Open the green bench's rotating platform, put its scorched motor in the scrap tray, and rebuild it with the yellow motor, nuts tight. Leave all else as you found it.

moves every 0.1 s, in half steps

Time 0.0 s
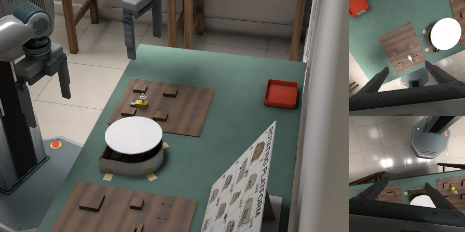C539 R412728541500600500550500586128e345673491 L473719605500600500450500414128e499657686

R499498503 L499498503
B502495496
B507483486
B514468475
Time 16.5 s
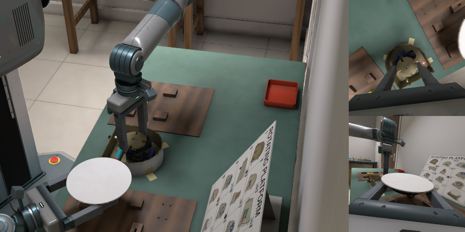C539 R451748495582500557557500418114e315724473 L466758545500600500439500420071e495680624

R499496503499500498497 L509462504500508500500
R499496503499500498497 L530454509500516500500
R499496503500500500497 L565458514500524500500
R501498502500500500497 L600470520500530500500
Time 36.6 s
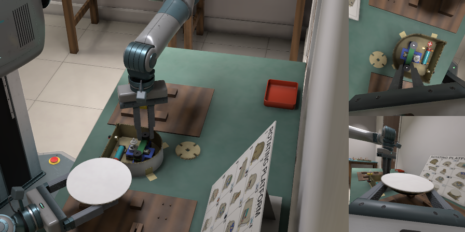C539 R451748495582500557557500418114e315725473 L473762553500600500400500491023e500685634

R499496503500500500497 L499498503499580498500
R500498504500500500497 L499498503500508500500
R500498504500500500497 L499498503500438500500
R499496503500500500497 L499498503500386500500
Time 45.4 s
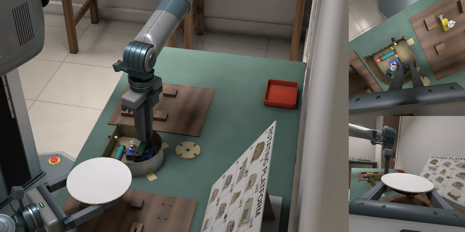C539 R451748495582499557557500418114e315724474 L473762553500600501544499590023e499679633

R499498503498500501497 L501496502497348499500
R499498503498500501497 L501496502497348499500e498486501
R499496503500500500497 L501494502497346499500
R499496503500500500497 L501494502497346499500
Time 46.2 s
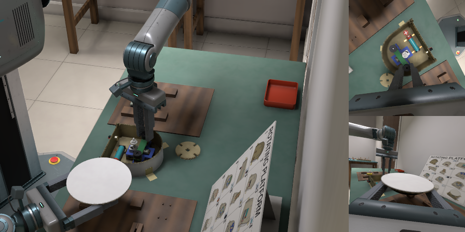C539 R451748495582500557557500418114e315724473 L473762553500600500422500563023e499676632

R499498503500500500497
R500496504500500500497
R500496504500500500497 L501494502500502500511
R500496504500500500497 L501494502500538500500
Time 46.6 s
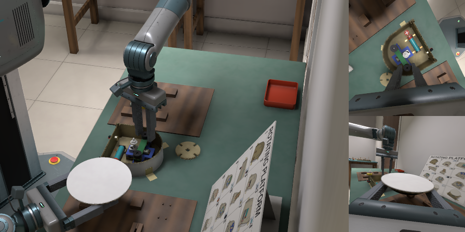C539 R451748495582500557557500418114e315724473 L473761553500600500422500563034e499676633

R499498503499500498497 L499496503500584500500
R499498503500500500497 L497500504500622500500e501514497
R499498503500500500497 L499500503499640498500
R499498503500500500497 L499500503499648498500
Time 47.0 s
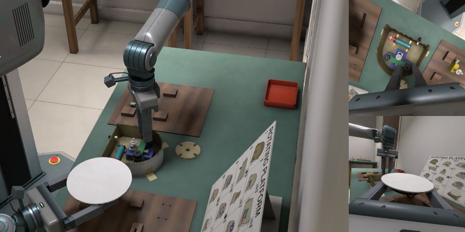C539 R451748495582500557557500418114e315724474 L473761553500600500475500597034e499677633

R499498503500500500497 L499500503499650498500
R499498503500500500497 L499500503500650500500e501514497
R499498503500500500497 L499500503500650500500
R499498503498500501497 L499498503500650500500
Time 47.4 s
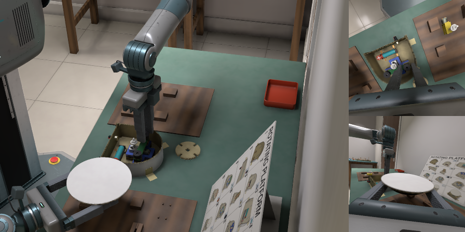C539 R451748495582500557557500418114e315725474 L473761553500600500556500583034e499679633

R499496503498500501497 L499498503500650500500
R499496503500500500497 L499498503500650500500e501512497
R499496503499500498497 L499500503500652500500
R499498503499500498497 L499498503500652500500
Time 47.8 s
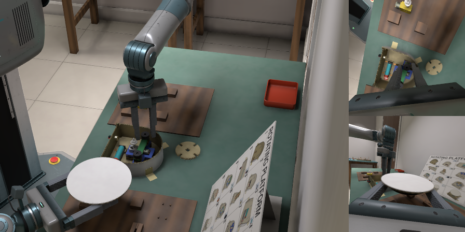C539 R451748495582500557557500418114e315724474 L473761553500600500599500514034e499681633

R499498503500500500497 L499500503500652500500
R499498503500500500497 L499498503500650500500e500506500
R499498503500500500497 L499500503500650500500
R499496503500500500497 L499498503499650498500
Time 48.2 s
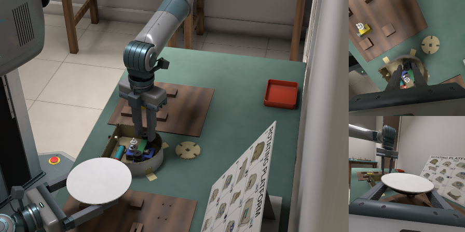C539 R451749495582500557557500418114e315725474 L473761553500600500576500435034e500682633

R499496503500500500497 L499498503500650500500
R499496503500500500497 L499498503500650500500
R499498503500500500497 L499500503500650500500
R501498502500500500497 L499498503500650500500e500504500
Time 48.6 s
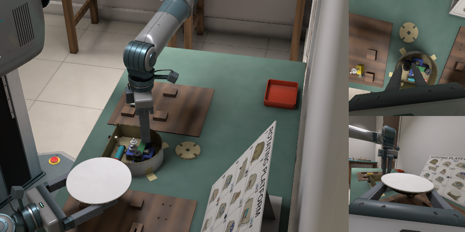C539 R451748495582500557557500418114e315725474 L473761553500600500503500400034e500684634

R501498502500500500497 L499498503499650498500
R499498503500500500497 L499498503499650498500
R499498503500500500497 L499498503499652498500
R499496503500500500497 L501500502502652499500
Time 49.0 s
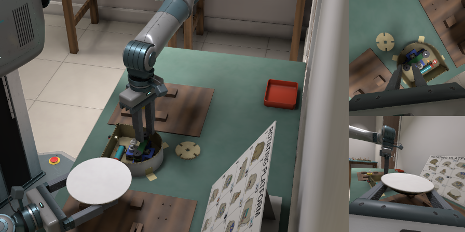C539 R451748495582500557557500418114e315725473 L473761553500600499427500431034e500684634

R499496503500500500497 L501500502502650499500e499508494
R500496504500500500497 L501500502502650499500
R499498503500500500497 L499498503500628500466
R499500503498500501497 L497500504500590500500
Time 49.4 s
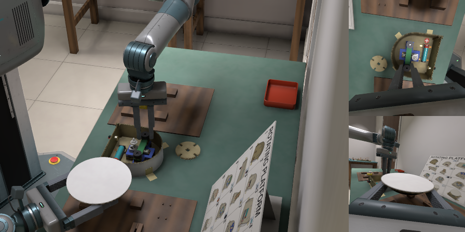C539 R451748495582500557557500418114e315724474 L473761553500600500400500503023e500685633

R499498503497500499497 L499498503500524500500
R499496503499500498497 L499498503500452500500
R499496503500500500497 L499498503498394501500e498494496
R499498503500500500497 L499498503498364501500
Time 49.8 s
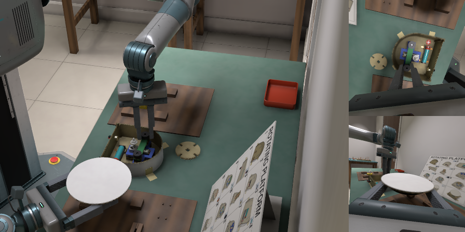C539 R451748495582500557557500418114e315724474 L473761553500600500402500478022e500686633

R499498503500500500497 L499498503498352501500
R499496503500500500497 L499498503498350501500
R500496504500500500497 L499498503498348501500
R499496503500500500497 L499498503498348501500
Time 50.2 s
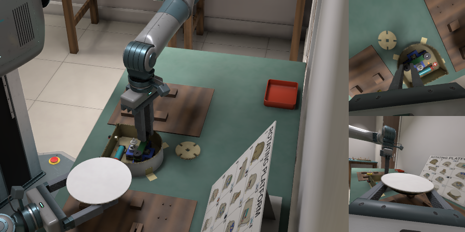C539 R451748495582500557557500418114e315725474 L473761553500600500451500413022e500684633

R499498503500500500497 L499498503498348501500e499494498
R499498503500500500497 L499498503498348501500
R499498503500500500497 L498498501498348501500
R499498503500500500497 L498498501498348501500
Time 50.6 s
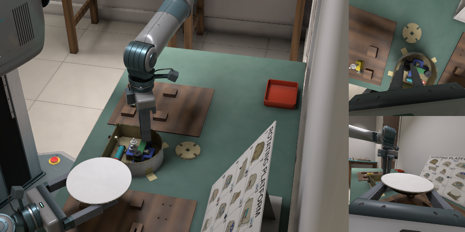C539 R451748495582500557557500418114e315725474 L473761553500600500533500405022e500683633

R501498502500500500497 L498498501497348499500
R501498502500500500497 L498498501497348499500e498492496
R499498503500500500497 L498498501497348499500
R499496503500500500497 L498498501497348499500
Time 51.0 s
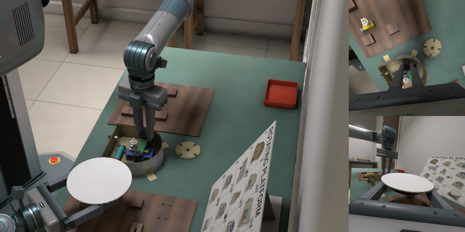C539 R451748495582500557557500418114e315725474 L473761553500600500593500462022e500682633

R499498503500500500497 L500498500497348499500
R499498503500500500497 L500498500499348498500e497492495
R499498503497500499497 L500498500499348498500
R499498503497500499497 L500498500499348498500
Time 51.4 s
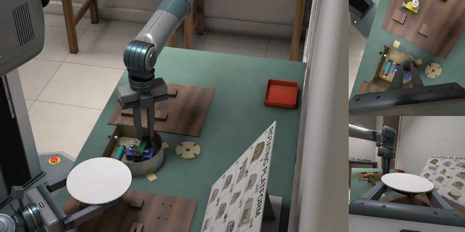C539 R451748495582500557557500418114e315725474 L473761553500600500590500544022e499681633

R499496503500500500497 L500498500499348498500
R499496503500500500497 L500498500500348500500e496488493
R499498503500500500497 L500498500500348500500
R499498503500500500497 L501498502500348500500
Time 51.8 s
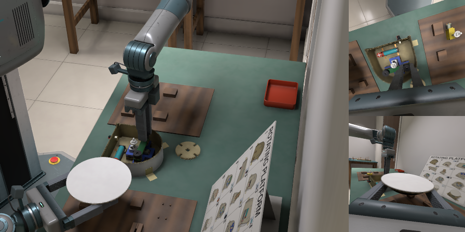C539 R451748495582500557557500418114e315725474 L473761553500600500526500597022e499679633

R501498502500500500497 L501496502500348500500
R501498502500500500497 L501496502500348500500
R501498502500500500497 L501494502500348500500e495482496
R499498503500500500497 L501494502500362500500
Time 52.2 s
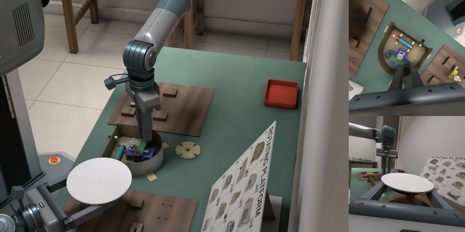C539 R451748495582500557557500418114e315725474 L473761553500600500445500584022e499677633

R499496503500500500497 L501494502500404500500
R499496503500500500497 L499496503500448500500
R499496503500500500497
R499498503500500500497
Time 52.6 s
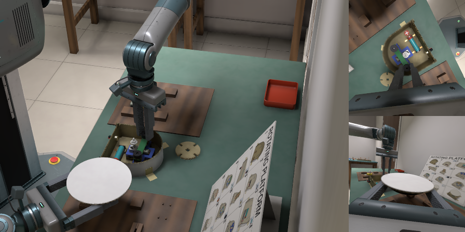C539 R451748495582500557557500418114e315725474 L473761553500600500421500562022e498675632

R499498503500500500497
R499498503500500500497
R499498503500500500497 L499494503500504500500
R499498503500500500497 L501490502500508500500
R499498503500500500497 L503478501500528500500
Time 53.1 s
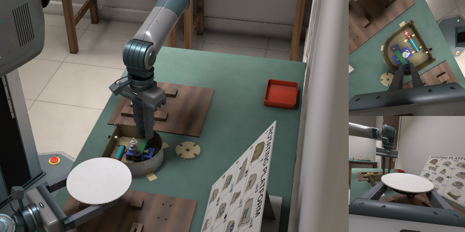C539 R451748495582500557557500418114e315725474 L473760553500600500423500564022e498675633

R499498503500500500497 L505466497500554500500
R499496503499500498497e506494499 L517464486500582500500
R499496503497500499497e506496499 L530470472500606500500
R499496503498500501497e506496499 L545480457500618500500
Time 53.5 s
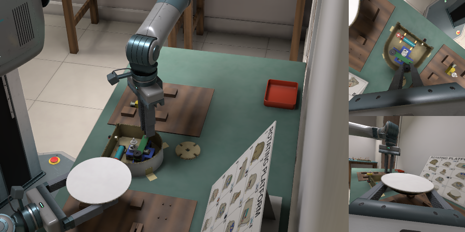C539 R451748495582500557557500418114e315724473 L476755550500600500459500591022e498674632

R499498503500500500497e506500499 L553490448499622498500
R499498503500500500497e506500499 L557494441499624498500
R499498503500500500497 L558498440497624499500
R500498504500500500497 L558500443499624498500
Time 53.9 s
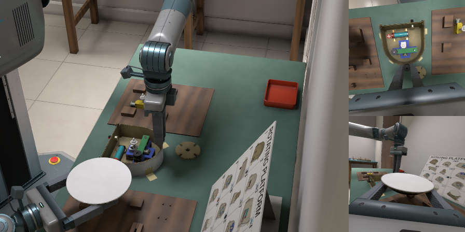C539 R451748495582500557557500418114e315724473 L485754540500600500526500596022e496677625

R500498504500500500497 L559500445497622499500
R500498504500500500497 L550508450499624498500
R499498503500500500497 L539524463499626498500
R499498503500500500497 L525540475499628498500
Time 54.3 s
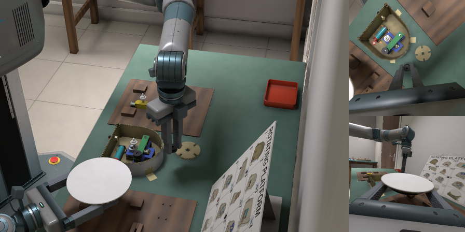C539 R451748495582500557557500418114e315724473 L493756532500600500582500557022e493681618

R499496503500500500497 L512554489497630499500
R499496503500500500497 L505562497497628499500
R499496503500500500497 L501564502499624498500
R499498503500500500497 L500560504499610498500
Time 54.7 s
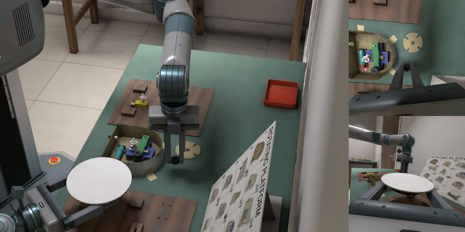C539 R451748495582500557557500418114e315724473 L494766531500600500600500490022e492688617

R499498503500500500497 L499552503500584500500
R499498503500500500497 L499540503500556500500
R499498503500500500497 L499526503
R499498503500500500497
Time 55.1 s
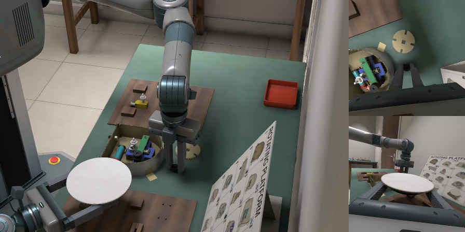C539 R451748495582500557557500418114e315724473 L494773531500600500592500460022e492693616

R499498503499500498497 L499504503
R499496503499500498497 L499500503500502500511
R500496504498500501497
R499496503498500501497
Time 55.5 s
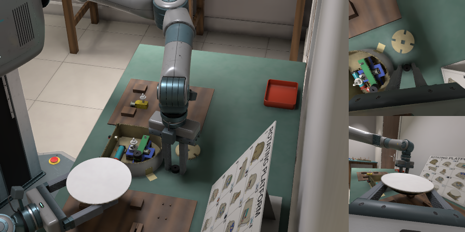C539 R451748495582500557557500418114e315724473 L494774531500600500591500459033e492694616

R499498503500500500497
R499498503500500500497
hold
R501496502500500500497
R499498503500500500497
R499498503500500500497
R499498503500500500497
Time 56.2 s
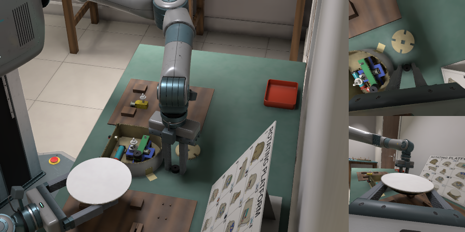C539 R451748495582500557557500418114e315724473 L494774531500600500591500459033e492694616

R499498503500500500497
R499498503500500500497 L499492503500508500500
R500498504500500500497 L499486503500522500500
R500496504500500500497 L499472503500548500500
R499496503500500500497 L499458503500576500500
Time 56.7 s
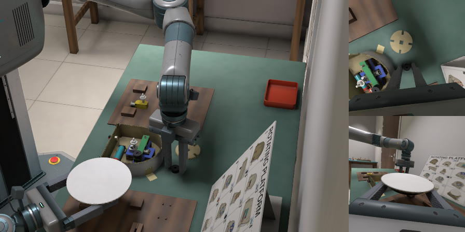C539 R451748495582500557557500418114e315724473 L494772531500600500586500450033e492693616

R499496503500500500497 L499446503500600500500
R499496503497500499497 L499438503500616500500
R499498503497500499497 L499436503500622500500
R499498503500500500497 L497436504500626500500
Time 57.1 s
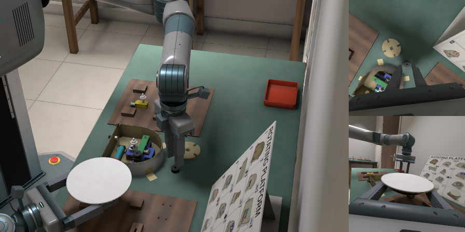C539 R451748495582500557557500418114e315724473 L494763531500600500543500410033e492688617

R499498503500500500497 L489442504500626500500
R499498503500500500497 L476450506500626500500
R499498503500500500497 L456458508500626500500e498476501
R499498503500500500497 L441468510500626500500
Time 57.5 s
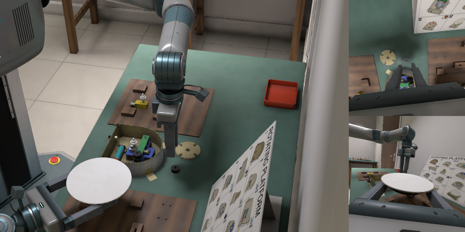C539 R451748495582500557557500418114e315724473 L491755531500600499474499403033e492684617

R499496503500500500497 L429476512500626500500
R499496503500500500497 L424480512500626500500
R501498502500500500497 L422480511500624500500
R501498502500500500497 L424482512502622499500
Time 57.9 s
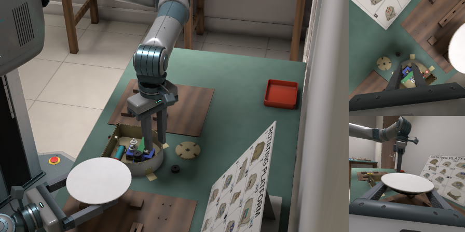C539 R451748495582500557557500418114e315724473 L480751533500600499418500443033e493682618

R499498503500500500497 L431490511500610500500
R499498503500500500497 L441500510500594500500
R499498503500500500497 L460510506500564500500
R500496504500500500497 L478514505500536500500
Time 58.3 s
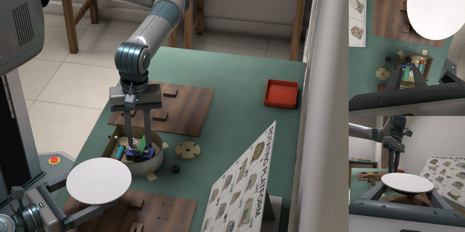C539 R451748495582500557557500418114e315724473 L470751534500600499400500495033e492682617

R500496504500500500497 L490510503500516500500
R499496503500500500497
R499498503498500501497
R499498503498500501497
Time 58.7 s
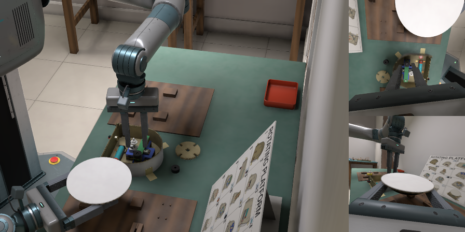C539 R451748495582500557557500418114e315724473 L469752534500600500400500502033e492683616

R499498503500500500497
R499498503500500500497
R499498503499500498497
R499496503499500498497
R499496503500500500497
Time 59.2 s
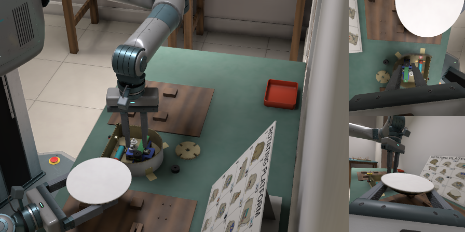C539 R451748495582500557557500418114e315724473 L468752534500600500400500502033e492683616

R499496503500500500497
R499498503500500500497 L499500503500502500500
R499498503500500500497 L499502503500508500500
R501498502500500500497 L499512503500516500500
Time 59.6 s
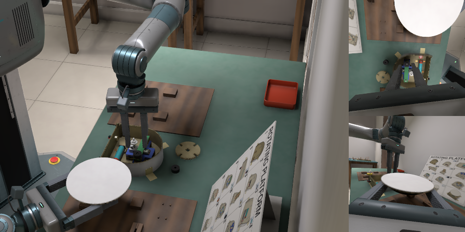C539 R451748495582500557557500418114e315724473 L468753534500600500400500504033e492684616

R501498502500500500497 L499528503500520500500
R500498504500500500497 L499542503500518500500
R499498503500500500497 L499548503500512500500
R499496503500500500497 L499542503
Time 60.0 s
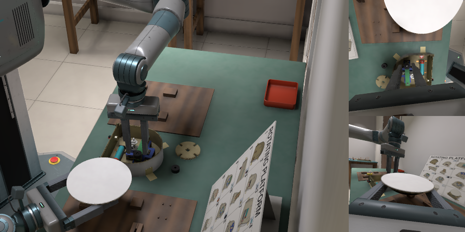C539 R451748495582500557557500418114e315724473 L469759534500600500401500513033e492687616

R499496503500500500497 L499528503
L499516503
R499498503500500500497
R499498503500500500497
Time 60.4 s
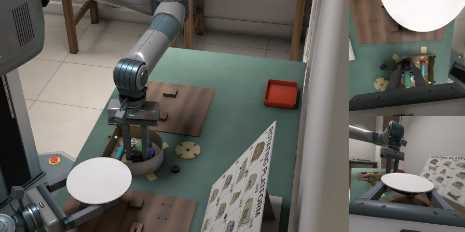C539 R451748495582500557557500418114e315724473 L468762534500600500401500514033e492689616

R499498503500500500497
R499498503499500498497 L499498503500500500467
R499498503497500499497
R499496503498500501497
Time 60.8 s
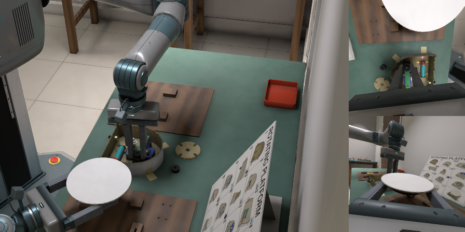C539 R451748495582500557557500418114e315724474 L468762534500600500401500514023e492690616

R499496503500500500497
R499496503500500500497
R499498503500500500497
R499498503500500500497
R499498503500500500497
R499498503500500500497
R500496504500500500497
R500496504500500500497 L499498503500496500500
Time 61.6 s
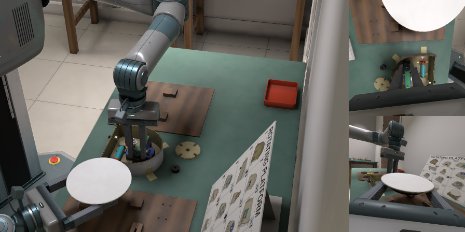C539 R451748495582500557557500418114e315724473 L468762534500600500401500514023e492690616

R500496504500500500497 L499498503500458500500
R499498503500500500497 L499498503498412501500
R499498503500500500497 L499498503498372501500e499496498
R499498503500500500497 L499498503498356501500
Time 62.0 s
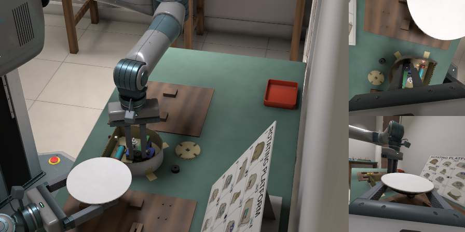C539 R451748495582500557557500418114e315724473 L469762534500600500403500477023e492689616

R499498503500500500497 L499498503500350500500
R499498503500500500497 L499498503500348500500
R501498502500500500497 L499498503498348501500
R499496503499500498497 L499498503498348501500
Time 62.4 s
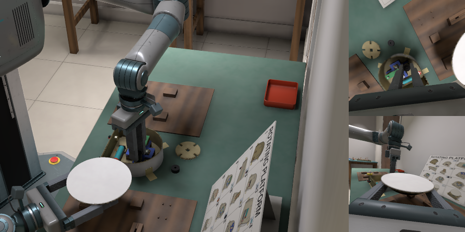C539 R451748495582500557557500418114e315724474 L469762534500600500452500412023e492688616

R499496503499500498497 L499498503498348501500
R499496503500500500497 L499498503498348501500
R499498503498500501497 L499498503498348501500e499496498
R499498503498500501497 L498498501498348501500
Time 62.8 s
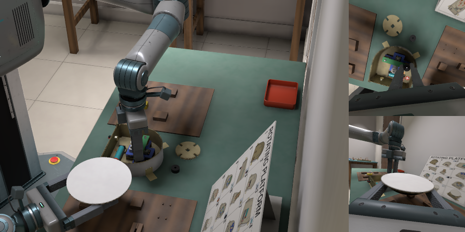C539 R451748495582500557557500418114e315724474 L469762534500600501534501406023e492688616

R499498503500500500497 L498498501497348499500
R499496503500500500497 L498498501497348499500
R499498503500500500497 L498498501497348499500
R499498503500500500497 L498498501497348499500
